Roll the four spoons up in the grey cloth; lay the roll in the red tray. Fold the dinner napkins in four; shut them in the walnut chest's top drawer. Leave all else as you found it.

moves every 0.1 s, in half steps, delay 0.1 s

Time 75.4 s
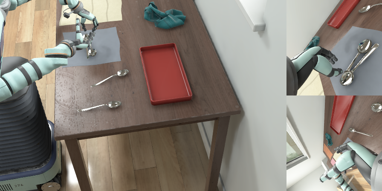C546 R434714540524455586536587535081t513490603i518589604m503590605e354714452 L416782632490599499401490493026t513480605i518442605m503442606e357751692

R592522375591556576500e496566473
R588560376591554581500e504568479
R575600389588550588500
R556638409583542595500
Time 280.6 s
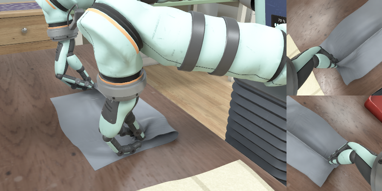C526 R469564397567573516435568466000t512536605i520538604m503542607e503516456 L499564348553570548563430534000t508459604i520459605m503446604e565525342

hold
R503496503
hold
hold
R506492506499500503500 L510492503498500501500
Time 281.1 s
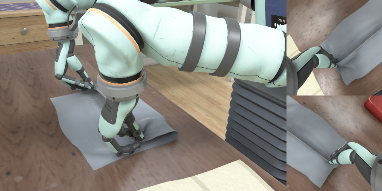C526 R469564397566573516434567465000t512536605i520538604m503542607e503516456 L499565348552571548563431534000t508459604i520459605m503446604e565525341

R512486509498500505500 L513488506495500504500
R519476512496500508500 L520480508493500509500
R526468514496498512500 L527472512491502512500
R529466515495498517500 L531470515489502512500
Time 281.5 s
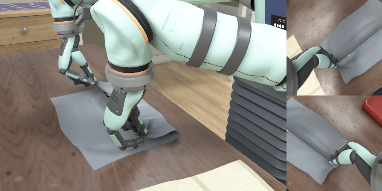C526 R471561399563577515431563464000t512536605i520538604m503542607e501515463 L501562349549575544567435537000t508459604i520459605m503446604e568527337

R531468517494498519500 L531472515488502515500e527516474
R532474518490498520500 L531478515488502519500
R532480518489498523500 L531482517486502522500
R532484518490500525500 L531484517485502524500
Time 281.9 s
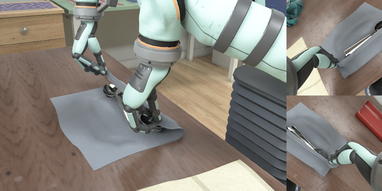C526 R477556402550586511423549460000t512536605i520538604m503542607e498512476 L507558352539585536575448541000t508459604i520459605m503446604e575530329

R534486518488500527500 L531486517484500527500
R534488518488498527500 L531488517482500527500
R534488518488498527500 L533488516482502527500
R534488518487498528500 L533488516484502527500
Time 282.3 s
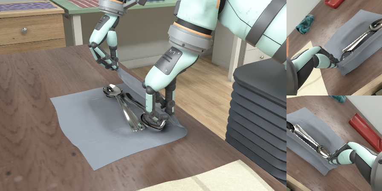C526 R484555405530595504415529456000t512536605i520538604m503541607e498511488 L512556355521595524584470546000t508459604i520459605m503446604e583534323

R534488518487500528500 L531490517484500527500
R534490518488500527500 L531490517481500526500e523524494
R533492516488500527500 L531494517481502526500
R531498515487500528500 L529498517484502527500
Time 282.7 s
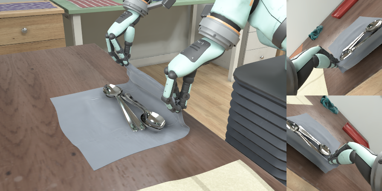C526 R490553408509599495411506454000t512536605i520538604m503541607e499510496 L518554358501599510588494548000t508459604i520459605m503446604e590538320

R529504515487500530500 L529502515484500527500
R529506515487500530500 L526506514482500527500
R528508513487500528500 L524508515482500527500
R526510514487500528500 L524508515484500527500
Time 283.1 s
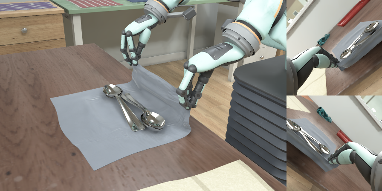C526 R495554411487598484413481455000t512536605i520538604m503541607e500513500 L523556361480598497586519547000t508458604i520459605m503446604e596544319

R526510514487500530500 L524508515484500527500
R527510512487500530500 L524510515484498527500
R527512512487500528500e502540495 L524510513484498527500
R525514512487500528500e506550498 L523510511482500527500
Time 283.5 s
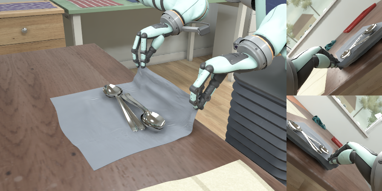C526 R500557413465590475420458458000t512536605i520538604m503541607e500520501 L527558364460590485579542544000t508458604i520459605m503446604e601551321

R525516510487500530500e520596510 L523512511482500527500
R520518510487500530500e536618519 L521516512485500529500
R517524513485502529500e534590518 L516522509485500529500
R517528511485502529500 L513524508485500529500
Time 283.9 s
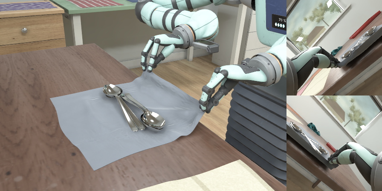C526 R504561415447578466431437464000t512536605i520538604m503541607e505539503 L531561366442577475568563537000t508458604i520459605m503446604e607555321

R515528507485500529500 L513524506485500529500
R515526505485500529500 L515524505486500526500
R515524505488500525500 L512522504487500524500e508506504
R511518507490500520500 L508516504490500519500e503502503
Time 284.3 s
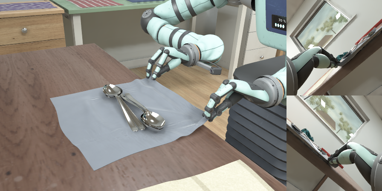C526 R507567417432560458446420472000t512536605i520538604m503541607e509549505 L533567367428561467553579529000t508458604i520459605m503446604e611559321

R506510504494500513500 L506508504494500513500e501504504
R503504503498500505500 L505502502496500508500
hold
hold
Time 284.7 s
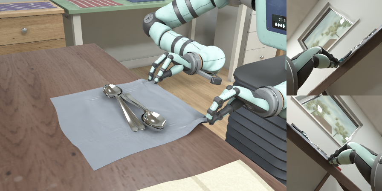C526 R508569417428553456453415475000t512536605i520538604m503541607e511552505 L534569368423552464546585525000t507458603i520459605m503446604e611560322

hold
Rt502516494i496494497m501494496
Rt501505498i498501500m500502498
R503498501t501492499i499511501m500512500
Rt502488499i500512500m500511498
Rt502487499i499516500m500511499
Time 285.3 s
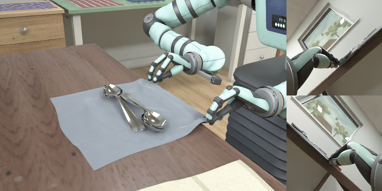C526 R508569417428553456453415475000t511535605i518542605m503545606e511552505 L534569367423552464546585525000t507458603i520459605m503446604e611560322

Rt501491499i499511500m500505499
Rt500497500i500505501
hold
Ri500499500
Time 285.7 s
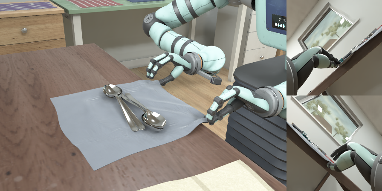C526 R508569418428553456453415475020t513523604i518556606m503555605e511552505 L534569367423553464546585525000t507458603i520459605m503446604e612560322

R503498501
hold
R503498501
R504498501
hold
R503498501
R503498503
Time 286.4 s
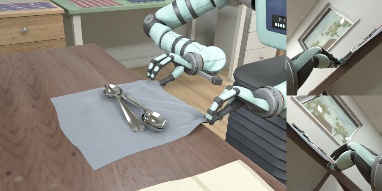C526 R508569418428553456453415475019t513524605i517555605m503555605e511553505 L534569367423553464546585525000t507458603i520459605m503446604e612560322

hold
hold
hold
R507496502501500497500
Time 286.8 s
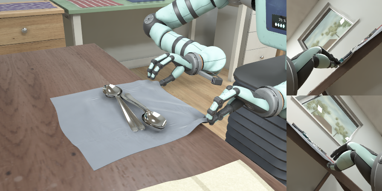C526 R509569418428553456453415475019t513524605i517555605m503555605e512553505 L534569367423553464546585525000t507458603i520459605m503446604e612560322

R515492505502500495500
R523488511504500492500
R527486512506500487500
R522484507509500484500e536542525
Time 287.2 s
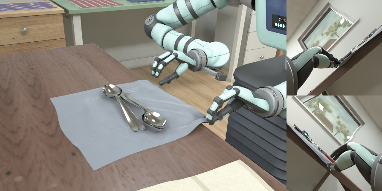C526 R512568420431558458448419473019t513524605i517555605m503555605e513554506 L534569367423553464546585525000t507458603i520459605m503446604e612560322

R510486503e542544528
Re519518512
hold
hold
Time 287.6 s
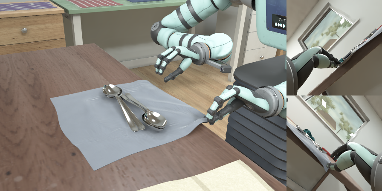C526 R514567420434563460444423470019t513524605i517555605m503555605e519560510 L534569367423552464546585525000t507458603i520459605m503446604e612560322

hold
hold
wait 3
R499494496501500497500e520522508
R493488492502500495500e545544514
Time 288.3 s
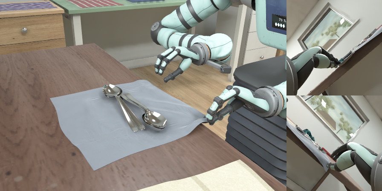C526 R514567420434563460444423470019t513524605i517555605m503555605e519560510 L534569367423553464546585525000t507458603i520459605m503446604e612560322

R484480491504500494500e561558510
R476474487504500494500e547548496
R473472482507500489500e514524474
R471472476509502484500e490508455
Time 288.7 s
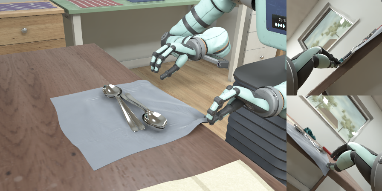C526 R510563418437568462440427468019t513524605i517555605m503555605e529571511 L534569368423553464546585525000t507458603i520459605m503446604e612560322

R471472472512502481500
R474472469514502478500
R476472468513502476500
R474474467515502476500
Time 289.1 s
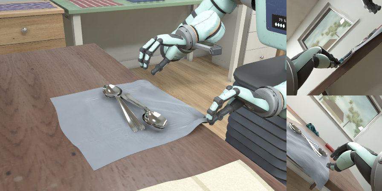C526 R504558412448580469430439463019t513524605i517555605m503555605e527573498 L534569367423553464546585525000t507458603i520459605m503446604e612560322

R475476466515502476500e492496412
R477478466514502474500e493490413
R477484464513502476500e497488418
R478490461512502479500e499484426
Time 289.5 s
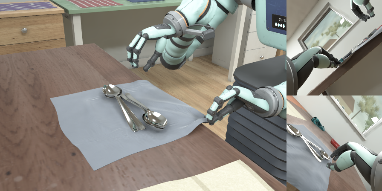C526 R498554405465591480419459458019t513524605i517555605m503555605e526573478 L534569367423553464546585525000t507458603i520459605m503446604e612560322

R480492460510502481500e500480432
R482494460510502481500e496474440
R482498460510504481500e485466452
R482498460511504483500e474458462
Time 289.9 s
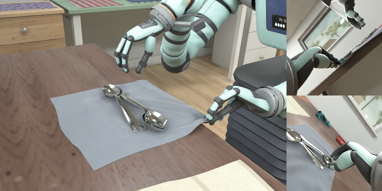C526 R494554396480597489413477457019t513524605i517555605m503555605e527569462 L534569367423553464546585525000t507458603i520459605m503446604e612560322

R482502462509502484500e470458475
R482508468507502483500e473460482
R483514476505504485500e481470488
R487518481505502490500
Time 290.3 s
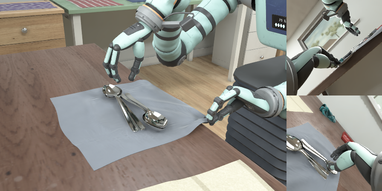C526 R490555387493600497410493457019t513524605i517555605m503555605e521561455 L534569367423553464546585525000t507458603i520459605m503446604e612560322

R493516487504502492500
R497510492501502496500
R499504498
R501500502500500500500
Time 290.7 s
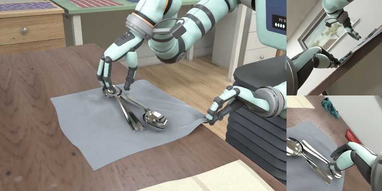C526 R488559384500600500409500459019t513524605i517555605m503555605e521558453 L534569367423553464546585525000t507458603i520459605m503446604e612560322

L501498502
hold
hold
R501498504
R501502504
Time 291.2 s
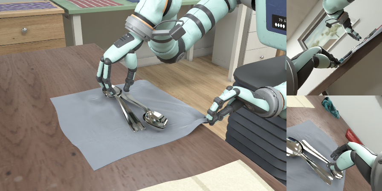C526 R488560384500600500409500459019t513524605i517555605m503555605e520558453 L534569367423552464546585525000t507458603i520459605m503446604e612560322

R503504501
R503508501
R501510502
R501508502
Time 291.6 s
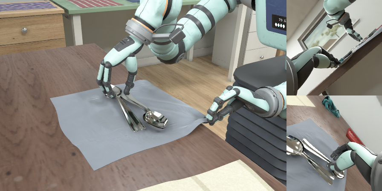C526 R488562384500600500409500459019t513524605i517555605m503555605e521559454 L534569367423553464546585525000t507458603i520459605m503446604e612560322

R501508502
R503508501
R503506503
R501502504
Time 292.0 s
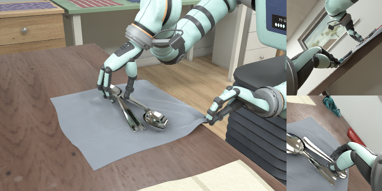C526 R488564384500600500409500459019t513524605i517555605m503555605e521560455 L534569367423553464546585525000t507458603i520459605m503446604e612560322

R501500502
hold
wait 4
R501496504
hold
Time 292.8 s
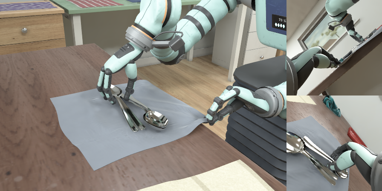C526 R488565384500600500409500459019t513524605i517555605m503555605e521560456 L534569367423553464546585525000t507458603i520459605m503446604e612560322

hold
hold
Rt500505500i500496500m500495500
hold
Rt500505500i500496500m500495500
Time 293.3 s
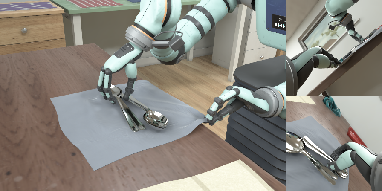C526 R488565384500600500409500459015t513526605i517553605m503553605e521560456 L534569367423553464546585525000t507458603i520459605m503446604e612560322

Rt500505500i500495500m500495500
Rt500505500i500495500m500495500
Rt499500500i500495500m501500500
Rt500504498i500498499m500499499
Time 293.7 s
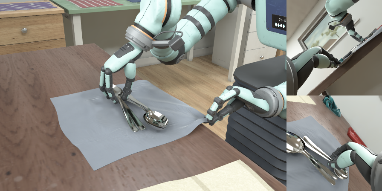C526 R488565384500600500409500459007t513529605i518549606m503548606e521560456 L534569367423552464546585525000t507458603i520459605m503446604e612560322

Rt500507497i500497498m500499498
Rt501507498m500498499
Rm500498499
Rm500497500
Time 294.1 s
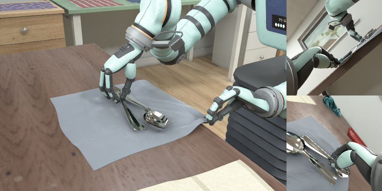C526 R488565384500600500409500459002t513532604i518547604m503548605e521560456 L534569367423553464546585525000t507458603i520459605m503446604e612560322

Rm500497499
hold
hold
Rt500504499
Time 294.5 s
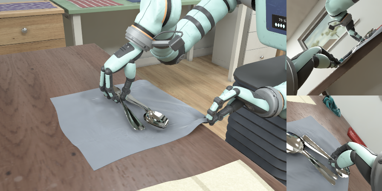C526 R488565384500600500409500459002t513532604i518546604m503547605e521560456 L534569367423553464546585525000t507458603i520459605m503446604e612560322

hold
hold
R501496502t501507497i500497499m500496498
R501494502t501508497i500496499
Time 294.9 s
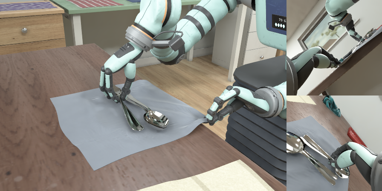C526 R488565384500600500409500459002t513533604i518546604m503547605e521560456 L534569367423553464546585525000t507458603i520459605m503446604e612560322

R501490502
R503488503t500504499i500498500
R503490503t500505499i500498499
R503490501t500505498i499497498m500500501
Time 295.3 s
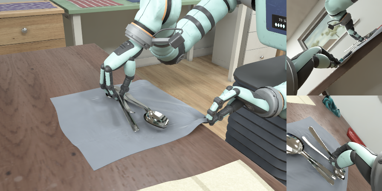C526 R488564384500600500409500459000t513536603i518545604m503544603e521560455 L534569367423553464546585525000t507458603i520459605m503446604e612560322

R503488501t500504499i499497499
R501488502t501500500i500499500m500501501
R501488502t500499500i500500501
R503488501i500499500
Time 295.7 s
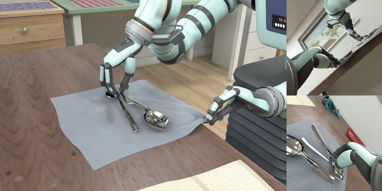C526 R487562384500600500409500459000t513537603i517546604m503545604e521559455 L534569367423552464546585525000t507458603i520459605m503446604e612560322

R503488501
R501488502
R501488502
R503488501
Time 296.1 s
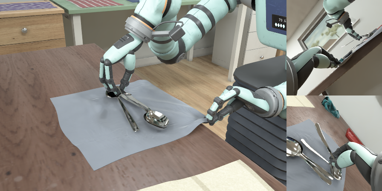C526 R487560384500600500409500459000t513535603i517545605m503545605e521559454 L534569367423553464546585525000t507458603i520459605m503446604e612560322

R503490503
hold
R501496502
R501496502
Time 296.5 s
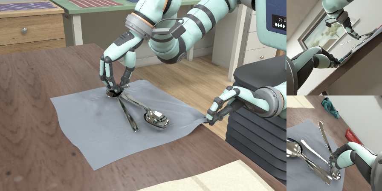C526 R488559384500600500409500459000t513535603i517545605m503545605e521558453 L534569367423552464546585525000t507458603i520459605m503446604e612560322

hold
hold
R503496503
R506494504500498500500
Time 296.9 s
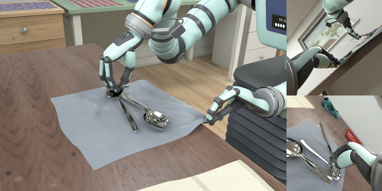C526 R488559384500600500409500459000t513535603i517545605m503545605e521558453 L534569367423553464546585525000t507458603i520459605m503446604e612560322

R506494506
R506494506500498500500
R508494506
R510494505500496500500
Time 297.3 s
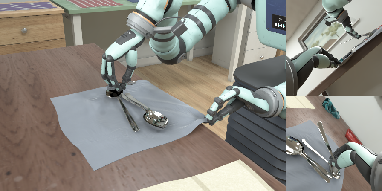C526 R489558385500600500409500458000t513535603i517545605m503546605e521559453 L534569367423553464546585525000t507458603i520459605m503446604e612560322

R510494505
R508496506500498500500e494498506
R508496506
R508496506500498500500
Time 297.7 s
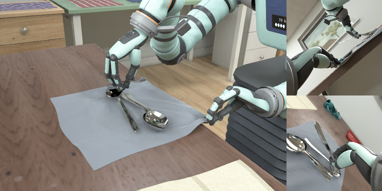C526 R490558385500600500410500456000t513535603i517545605m503546605e521559454 L534569367423553464546585525000t507458603i520459605m503446604e612560322

R508496506
R509496507500498500500e491496512
R509496507e486494515
R510498505e489494512
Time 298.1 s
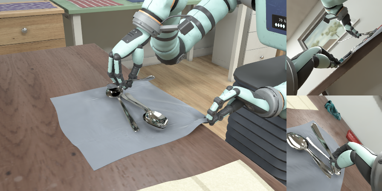C526 R492558386500600500411500455000t513535603i517545605m503546605e521560455 L534569367423552464546585525000t507458603i520459605m503446604e612560322

R508498506499498498500
R508496506
R510496505500498500500
R510496505
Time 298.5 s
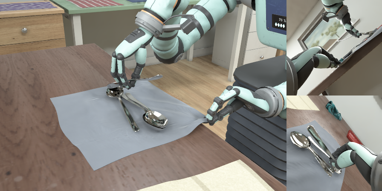C526 R493558387500600500411500454000t513535603i517545605m503546605e520560457 L534569367423553464546585525000t507458603i520459605m503446604e612560322

R506498506
R506496504
R503496503
hold
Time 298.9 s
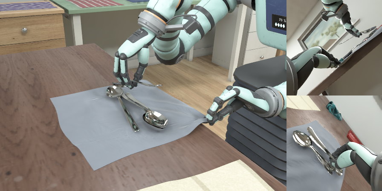C526 R495558388500600500412500453000t513535603i517545605m503546605e521560457 L534569367423553464546585525000t507458603i520459605m503446604e612560322

hold
hold
hold
R503498501500502500500
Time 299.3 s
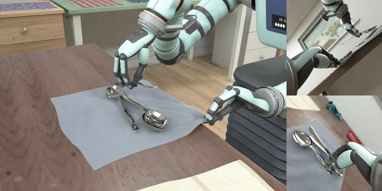C526 R495558388500600500412500453000t513535603i517545605m503546605e521560457 L534569367423553464546585525000t507458603i520459605m503446604e612560322

R501502502500506500500
R501504502500508500500
R500502500500506500500
R500502500500506500500
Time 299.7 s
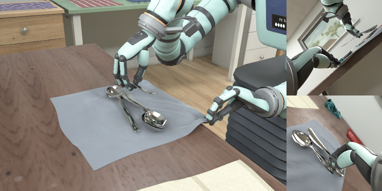C526 R494560388500600500410500457000t513535603i517545605m503546605e521561456 L534569367423553464546585525000t507458603i520459605m503446604e612560322

R501504502
R501506502
R501506502t500497502i500500501m500499501
R503506501t500500502i500497501m500496501
